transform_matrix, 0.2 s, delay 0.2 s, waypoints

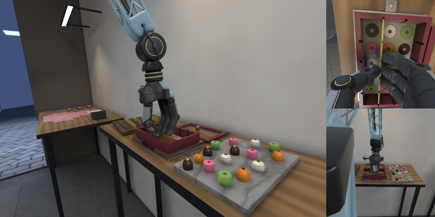R 579 -277 51, 8 0 -100, 99 -11 8, 0, tips 0 -12 175, 30 10 178, 0 10 178, -30 10 178. Camera 221 -690 232, 66 73 -18, 73 -68 -6
matrix: 0.111 0.991 0.076 0.579 0.994 -0.112 -0.003 -0.277 0.006 0.075 -0.997 0.051; gripper: 0.000; thumb: 0.000 -0.012 0.175; index: 0.030 0.010 0.178; middle: 0.000 0.010 0.178; ring: -0.030 0.010 0.178

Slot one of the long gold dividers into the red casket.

matrix: 0.125 0.989 0.077 0.579 0.992 -0.125 -0.005 -0.277 0.005 0.077 -0.997 0.046; thumb: 0.000 -0.005 0.172; index: 0.030 0.007 0.177; middle: 0.000 0.005 0.176; ring: -0.030 0.005 0.176
